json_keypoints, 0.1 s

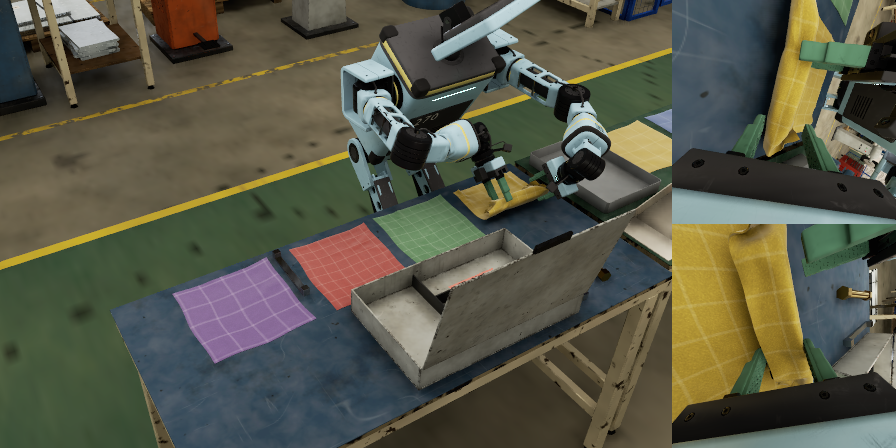R 467 -24 40, 65 9 -76, 76 -1 65, 52. L 514 74 71, -66 -7 -74, -75 1 67, 52. Base. Camera 1695 -1349 1272, -68 41 -61, 52 85 -1
{"right": {"points": [389.1, -34.3, 130.7, 439.5, -23.4, 16.6, 494.2, -23.9, 63.3]}, "left": {"points": [593.6, 82.2, 159.8, 486.9, 73.8, 94.6, 540.8, 73.2, 46.5]}, "base": [0.0, 0.0, 0.000]}

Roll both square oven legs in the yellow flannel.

{"right": {"points": [380.2, -35.0, 125.5, 442.6, -24.2, 19.2, 485.6, -24.5, 61.5]}, "left": {"points": [598.6, 81.5, 151.2, 489.7, 73.6, 90.5, 538.9, 73.4, 41.8]}, "base": [0.0, -0.1, 0.000]}
